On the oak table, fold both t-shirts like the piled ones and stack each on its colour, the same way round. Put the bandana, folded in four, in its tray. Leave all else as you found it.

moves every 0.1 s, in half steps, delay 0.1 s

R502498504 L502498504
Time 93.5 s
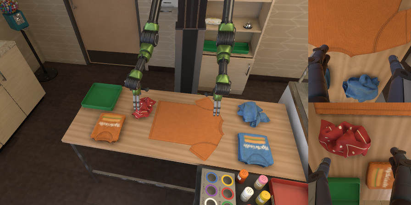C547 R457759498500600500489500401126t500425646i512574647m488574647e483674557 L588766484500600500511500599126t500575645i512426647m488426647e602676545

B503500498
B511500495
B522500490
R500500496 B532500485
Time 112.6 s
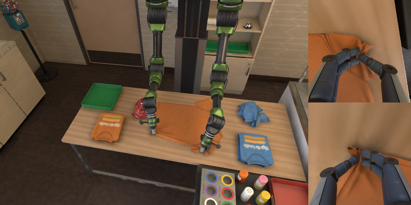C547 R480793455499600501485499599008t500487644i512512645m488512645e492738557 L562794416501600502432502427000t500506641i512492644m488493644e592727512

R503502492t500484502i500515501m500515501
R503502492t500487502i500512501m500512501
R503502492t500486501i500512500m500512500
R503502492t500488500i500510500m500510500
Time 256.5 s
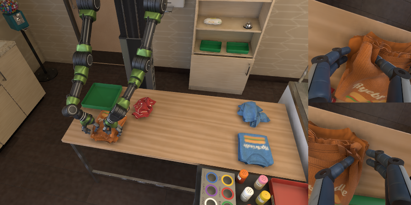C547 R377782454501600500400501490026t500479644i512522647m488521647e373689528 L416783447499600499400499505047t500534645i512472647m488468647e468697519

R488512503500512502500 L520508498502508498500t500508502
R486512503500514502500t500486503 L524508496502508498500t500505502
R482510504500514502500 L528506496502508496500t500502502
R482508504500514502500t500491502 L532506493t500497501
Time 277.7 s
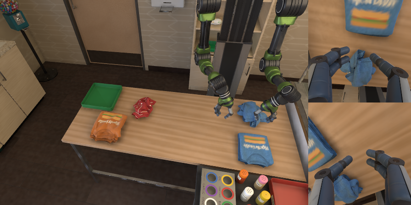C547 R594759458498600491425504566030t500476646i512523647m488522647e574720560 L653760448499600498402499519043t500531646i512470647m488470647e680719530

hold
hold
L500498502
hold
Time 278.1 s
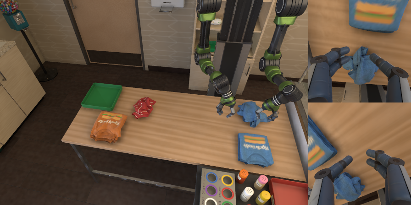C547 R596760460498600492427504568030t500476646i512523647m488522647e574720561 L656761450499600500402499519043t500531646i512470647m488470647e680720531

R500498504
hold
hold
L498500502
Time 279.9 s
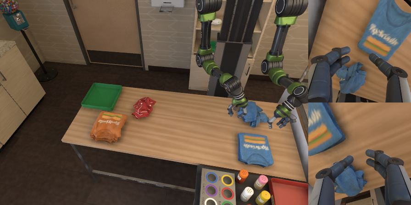C547 R616762459498600494416502554027t500478646i512521647m488522647e577719555 L663755429497600491403495477041t500529646i512472647m488471647e681719524

R562514503502484500500t500501500i500499500m500499500 L511488465492472505500
R566516502502482498500 L507488469492472505500
R568520502504480498500i500499500m500499500 L506488473492474505500
R570522502504478498500 L504488476494474505500
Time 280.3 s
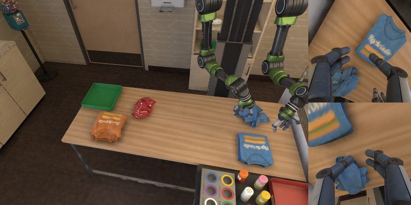C547 R626765459499600496411501546025t500479646i512520647m488521647e579719551 L665753423496599487408491462041t500529646i512472647m488471647e681718522

R570522502504478500500t500501500i500499500m500499500 L504490478494476505500
R568524500504478500500 L502490480494476505500
R566526500504480500500 L502492480494476505500
R558528501502482498500 L502490482494478505500
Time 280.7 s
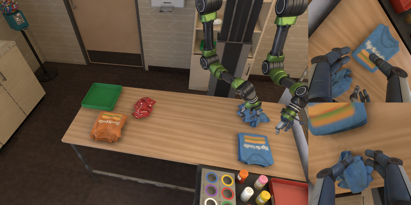C547 R637769459499600498407500536023t500480646i512520647m488520647e583717545 L666752419496599483414488451041t500529646i512472647m488471647e681718522

R551530504502484498500 L502490482494478505500
R541530504502488498500 L501490484494480505500
R531530505502492498500 L499492486495480507500
R520530504 L499494488495482507500
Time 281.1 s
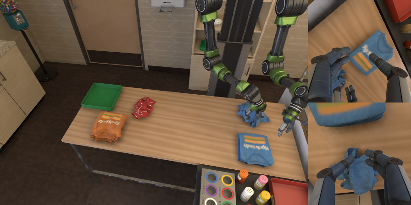C547 R645774459500600500404500528023t500480646i512519647m488520647e587716541 L666751416495598480421484441041t500529646i512472647m488471647e681718522

R510532505500498500500 L501494488494482505500
R507534505 L501494490494484505500
R505536506500498502500 L499494492494484505500
R502538504 L500494496496486504500
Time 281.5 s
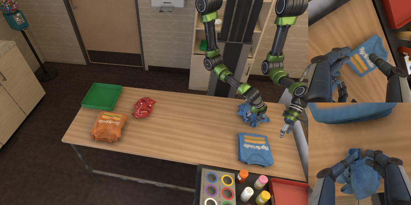C547 R647780460499600500403499526023t500480646i512519647m488520647e588715539 L667750414494597477428480434041t500529646i512472647m488471647e681718523

R502536504500500502500 L498496498496486504500
R500526502
L498498502
R498506502
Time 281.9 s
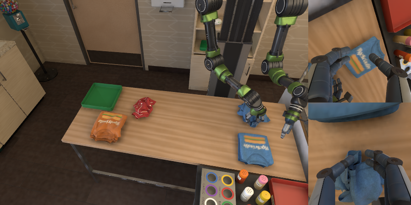C547 R648785460498600500403498526023t500480646i512519647m488520647e589714538 L666750413494597475432478430041t500529646i512472647m488471647e681719524

hold
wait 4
R498498502
R496498502 L496498502
hold
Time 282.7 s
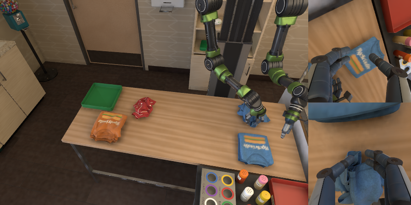C547 R648785460498600500403498526023t500480646i512519647m488520647e589714538 L666750413494597475433477430041t500529646i512472647m488471647e681719524

hold
hold
hold
R498508504
R500518504
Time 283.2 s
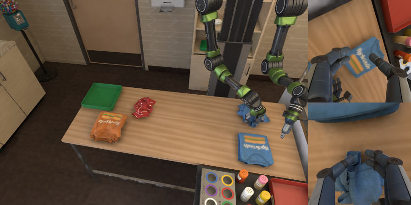C547 R647785460498600500403498526023t500480646i512519647m488520647e589714538 L666750413494597475433477430041t500529646i512472647m488471647e681719524

R501524506
R500524504
R498524504
R498520504
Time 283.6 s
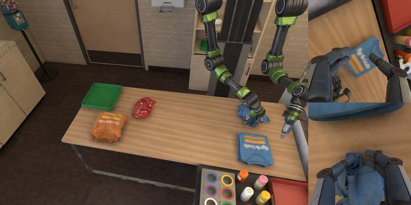C547 R648789460498600500403498526023t500480646i512519647m488520647e589714538 L666750413494597475433477430041t500529646i512472647m488471647e681719524

R498518504
R498516502
R498514502
R498510502
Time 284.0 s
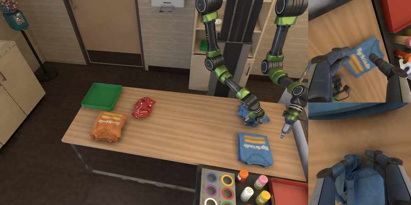C547 R648792460498600500403498526023t500480646i512519647m488520647e590714538 L666750413494597475433477430041t500529646i512472647m488471647e681719524

R500506502
hold
hold
Rt500499500
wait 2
Rt500503499i500497499m500496499
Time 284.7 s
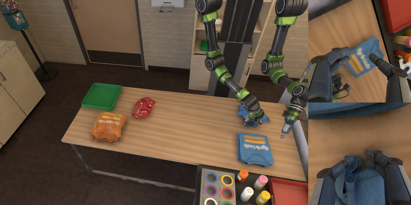C547 R648793460499600500403499526022t500480645i512519647m488520647e590714537 L666750413494597475433477430041t500529646i512472647m488471647e681719524

Rt500510497i500492498m500491497
Rt500517493i500487495m500486495
Rt500516493i500487495m500487495
Rt500514493i500488495m500488495
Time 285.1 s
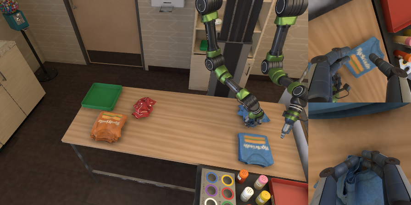C547 R648793461498600500403498526000t500493641i512510643m488509644e590714537 L666750413494597475433477430041t500529646i512472647m488471647e681719524

Rt500507498i500494499m500493498
R500498502t500510496i500493498m500489496
Ri500493498m500488496
Rt500516491i500488495m500483493
hold
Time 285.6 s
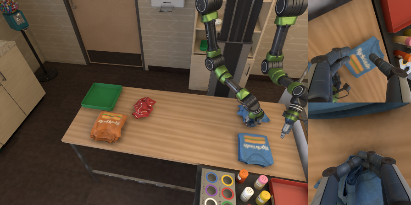C547 R648793460498600500403498526000t500496640i512503642m488508644e590714537 L666750413494597475433477430041t500529646i512472647m488471647e681719524

R500498500t500518490i500488494m500481491
Rt500518489i500487493m500480490
Rt500519489
R500500502
hold
Ri500487493m500479490
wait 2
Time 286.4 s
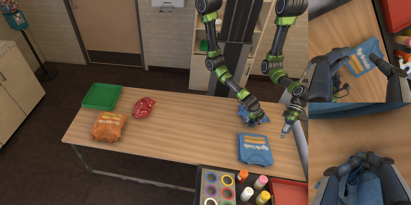C547 R648794460498600500403498526000t500498640i512502642m488508645e590714537 L666750413494597475433477430041t500529646i512472647m488471647e681719524

Rt500519488
hold
Rm500479489
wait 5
R496486502498500500500
R494474501
R492464501496502500500
R492460501496502500500
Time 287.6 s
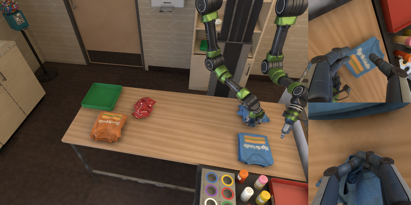C547 R648791460498600499403499526000t500498640i512502642m488508645e589714538 L666750413494597475433477430041t500529646i512472647m488471647e681719524

R492460501496502500500
R492458499496502500500
R492458499494502501500
R492460501
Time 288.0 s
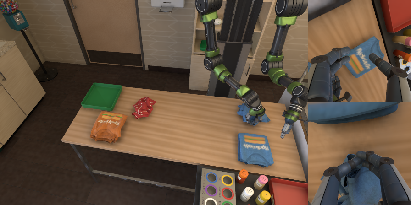C547 R647785460498600497404499527000t500498640i512502642m488508645e588715540 L666750413494597475433477430041t500529646i512472647m488471647e681719524

R492460501496502500500
R494460501496502498500
R492458499496502498500
R492462499496502500500
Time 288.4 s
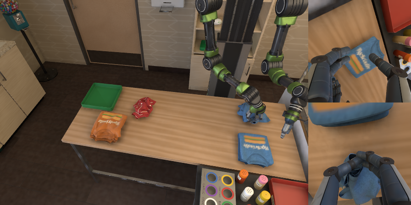C547 R646779459498600495404500528000t500498640i512502642m488508645e587716542 L666750413494597475433477430041t500529646i512472647m488471647e681719524

R494472501496502500500
hold
hold
hold
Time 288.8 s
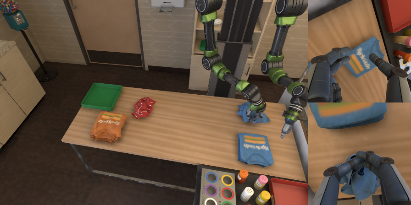C547 R645775459498600493404500529000t500498640i512502642m488508645e586716543 L666750413494597475433477430041t500529646i512472647m488471647e681719524

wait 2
R496472504496500498500
R495446508492502499500
R493426513488502497500
R491420515486502497500i500486493
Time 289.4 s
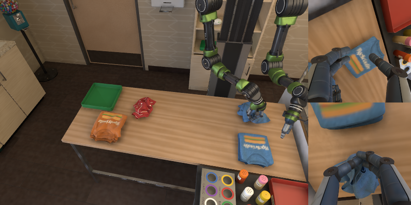C547 R645772459499600491404501529000t500498640i512502642m488508645e585717545 L666750413494597475433477430041t500529646i512472647m488471647e681719524

R489418513484502495500
R489416511484502495500
R489418511484502495500
R491416511484502495500
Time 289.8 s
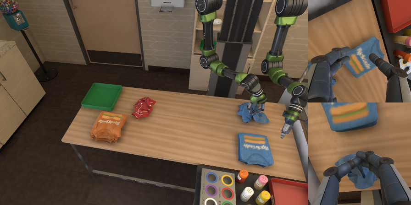C547 R643759461501599483405506530000t500498640i512501643m488508645e583718550 L666750413494597475433477430041t500529646i512472647m488471647e681719524

R491418511484502495500
R491418509482502496500
R489418509481502494500
R489420507479502494500
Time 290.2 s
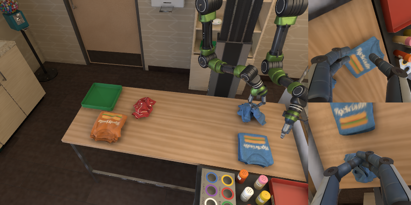C547 R642746462503596474405511530000t500498640i512501643m488508645e581719553 L666750413494597475433477430041t500529646i512472647m488471647e681719524

R487418507479502492500
R486418505477502492500
R486418505477502492500
R486420505477502492500
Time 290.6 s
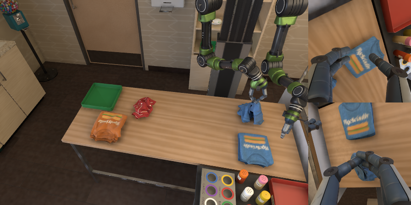C547 R641733462507593463406519530000t500498640i512501643m488508645e579719556 L666750413494597475433477430041t500529646i512472647m488471647e681719524

R488420505475502490500
R486422505475500490500
R486422505475500490500
R486422503475500492500
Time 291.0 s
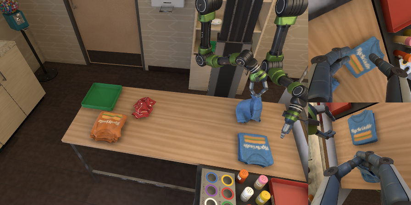C547 R639721462511587451408527528000t500498640i512501643m488508645e578720559 L666750413494597475433477430041t500529646i512472647m488471647e681719524

R488422503475502492500
R488424503477502492500
R488426503477502492500 L500498502
R488428503477502492500
